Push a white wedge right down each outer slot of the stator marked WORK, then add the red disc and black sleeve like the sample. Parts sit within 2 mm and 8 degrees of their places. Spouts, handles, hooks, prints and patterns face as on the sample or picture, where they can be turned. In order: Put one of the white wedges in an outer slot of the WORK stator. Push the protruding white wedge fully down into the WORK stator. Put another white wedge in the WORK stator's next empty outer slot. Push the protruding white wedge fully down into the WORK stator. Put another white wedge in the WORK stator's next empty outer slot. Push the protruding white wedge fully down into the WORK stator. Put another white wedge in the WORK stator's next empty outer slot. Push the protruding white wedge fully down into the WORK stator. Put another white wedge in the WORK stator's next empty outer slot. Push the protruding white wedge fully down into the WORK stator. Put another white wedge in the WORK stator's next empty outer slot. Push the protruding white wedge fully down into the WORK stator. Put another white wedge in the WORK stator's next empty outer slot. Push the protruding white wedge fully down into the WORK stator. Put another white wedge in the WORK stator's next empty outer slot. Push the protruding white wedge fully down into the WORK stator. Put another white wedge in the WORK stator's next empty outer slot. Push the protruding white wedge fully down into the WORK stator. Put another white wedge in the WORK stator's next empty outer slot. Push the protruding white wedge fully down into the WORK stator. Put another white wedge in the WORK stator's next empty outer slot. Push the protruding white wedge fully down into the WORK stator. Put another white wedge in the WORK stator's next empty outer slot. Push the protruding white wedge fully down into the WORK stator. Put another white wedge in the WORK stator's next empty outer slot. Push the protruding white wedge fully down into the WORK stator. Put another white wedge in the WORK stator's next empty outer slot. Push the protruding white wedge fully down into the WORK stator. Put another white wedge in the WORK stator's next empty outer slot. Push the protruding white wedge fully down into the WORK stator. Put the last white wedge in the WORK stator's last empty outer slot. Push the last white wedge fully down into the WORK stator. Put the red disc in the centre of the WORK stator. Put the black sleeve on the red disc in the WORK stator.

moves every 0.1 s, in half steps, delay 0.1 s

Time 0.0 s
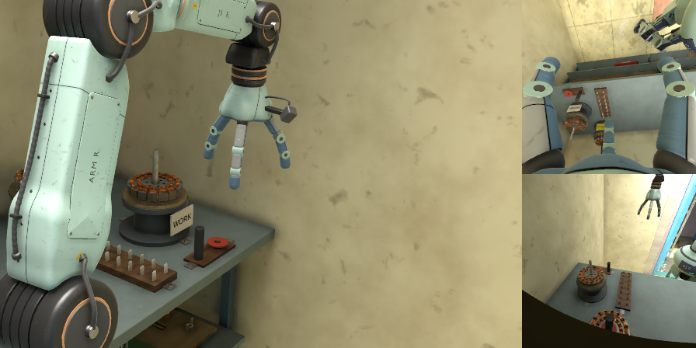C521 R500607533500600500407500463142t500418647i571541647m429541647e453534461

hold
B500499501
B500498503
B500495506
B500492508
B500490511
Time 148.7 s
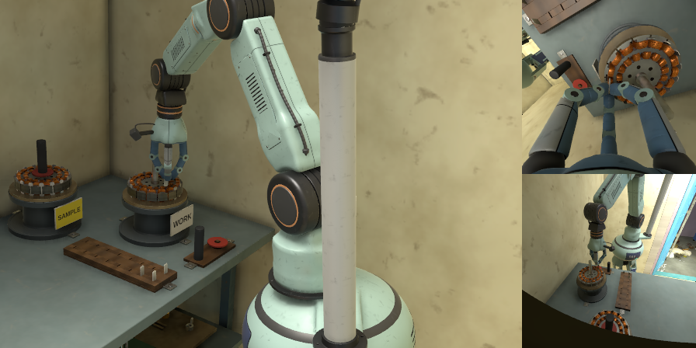C521 R454656637500600500489500599002t500493646i506505645m490506647e494545577

R501504493505502491500
R504506494504500494500
R501510497
R498510501
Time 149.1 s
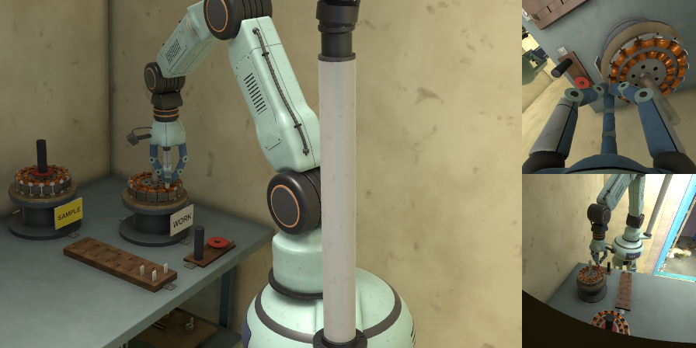C521 R455657636506600503490498599002t500493646i506504645m490506647e492546576

R498512501
R500512500
R500514500
R500516500
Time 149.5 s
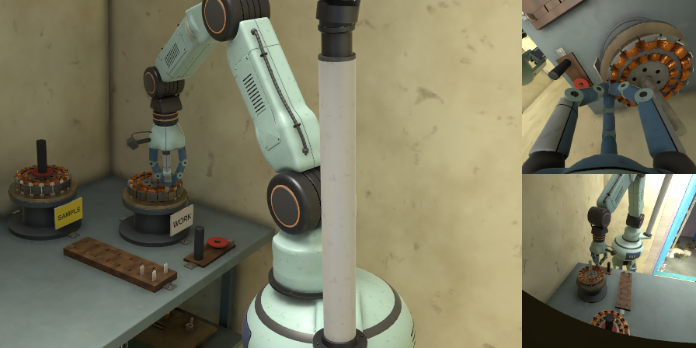C521 R455659636506600503490498599002t500493646i506504645m490506647e492546577

R500518500
R500518500
R500512500t500500501i495494497
R500506500i496493498
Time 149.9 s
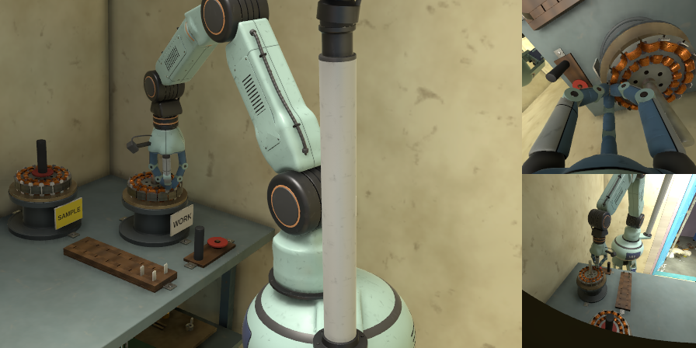C521 R455661636506600503490497599001t500494645i505505644m490506647e491547578

R500504500t500501501i497492498
Rt500503500i498490498
Rt500505499i497490497
Rt500507497i496490496
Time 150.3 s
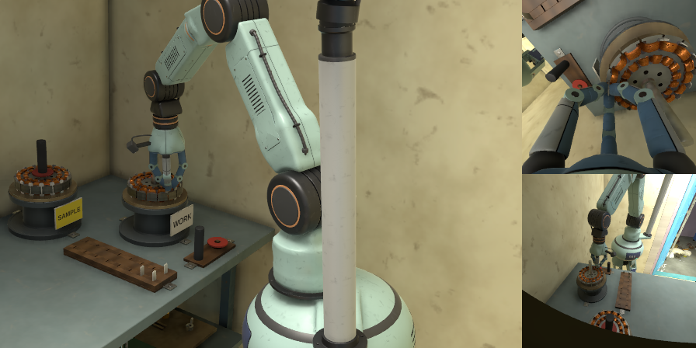C521 R455661636506600503490498599002t500492647i506504645m490506647e491547577

Rt500502498i497497498
R500504500499498498500t500500499i499499499
R500502500501494497500t500499500i501500500m499501500
R499492498505482496500t500497500i503501500m497502500
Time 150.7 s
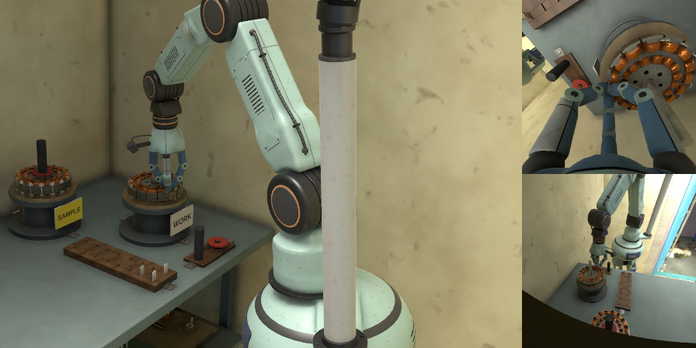C521 R455661636507600503488497599003t500491647i506504645m490506647e491547577

R500482496509470496500t500495500i505502500m495503500
R499478494511466495500t500490499i509504500m495503500
R498478490510464493500t500493499i510505501m497501500
R494484487510464493500i505503501
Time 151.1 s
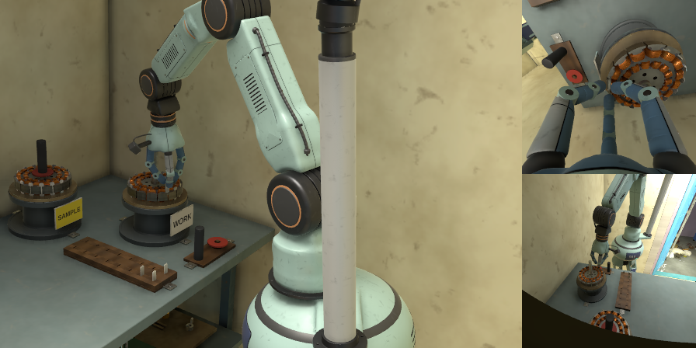C521 R455658635508599511467492594015t500484647i511507645m485509646e492545574

R494488483510466493500t500500501i502501501
R494494483510466493500t500501500
R495500485508466494500
R498504490509468496500
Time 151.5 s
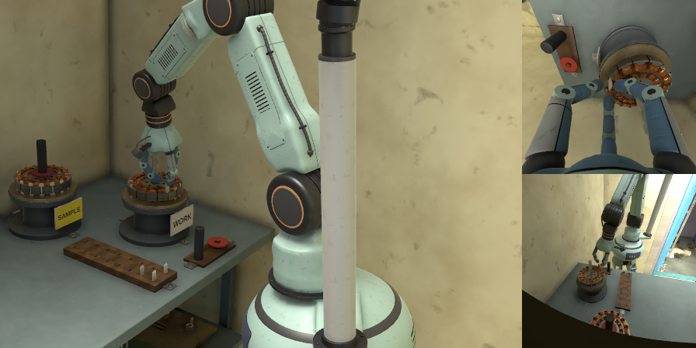C521 R453656632509597521443488581019t500482647i515509646m485508646e493542568

R497504495507474497500
R498508496503486497500
R500512500502494499500
R501516502
